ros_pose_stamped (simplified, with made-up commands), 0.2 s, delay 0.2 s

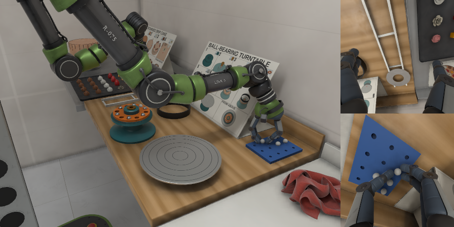R 661 -376 27, 0 0 -100, -50 87 0, 14, tips 0 -16 145, 12 15 147, -12 15 147. L 533 281 131, 0 -1 -100, 42 91 -1, 126, tips 0 86 139, 12 -85 140, -12 -85 140. Base. Camera -58 -837 522, 51 73 -45, 82 -57 0
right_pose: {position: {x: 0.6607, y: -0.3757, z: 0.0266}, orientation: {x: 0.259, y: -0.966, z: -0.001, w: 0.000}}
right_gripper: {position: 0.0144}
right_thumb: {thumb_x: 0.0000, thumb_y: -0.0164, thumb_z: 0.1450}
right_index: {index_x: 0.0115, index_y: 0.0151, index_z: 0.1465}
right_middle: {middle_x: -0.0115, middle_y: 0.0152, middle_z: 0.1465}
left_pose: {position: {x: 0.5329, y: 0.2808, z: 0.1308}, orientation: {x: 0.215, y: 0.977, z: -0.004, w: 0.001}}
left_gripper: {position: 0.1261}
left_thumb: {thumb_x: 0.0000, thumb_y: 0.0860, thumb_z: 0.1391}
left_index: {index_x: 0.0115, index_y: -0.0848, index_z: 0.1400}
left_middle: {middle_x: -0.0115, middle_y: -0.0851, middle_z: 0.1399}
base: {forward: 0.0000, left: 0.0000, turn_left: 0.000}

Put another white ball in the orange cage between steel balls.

right_pose: {position: {x: 0.6608, y: -0.3761, z: 0.0255}, orientation: {x: 0.259, y: -0.966, z: 0.000, w: 0.000}}
right_gripper: {position: 0.0075}
right_thumb: {thumb_x: 0.0000, thumb_y: -0.0134, thumb_z: 0.1450}
right_index: {index_x: 0.0115, index_y: 0.0100, index_z: 0.1470}
right_middle: {middle_x: -0.0115, middle_y: 0.0158, middle_z: 0.1469}
left_pose: {position: {x: 0.5330, y: 0.2807, z: 0.1309}, orientation: {x: 0.215, y: 0.977, z: -0.004, w: 0.001}}
left_thumb: {thumb_x: 0.0000, thumb_y: 0.0863, thumb_z: 0.1390}
left_index: {index_x: 0.0115, index_y: -0.0854, index_z: 0.1401}
left_middle: {middle_x: -0.0115, middle_y: -0.0848, middle_z: 0.1406}
base: {forward: 0.0001, left: 0.0000, turn_left: 0.000}
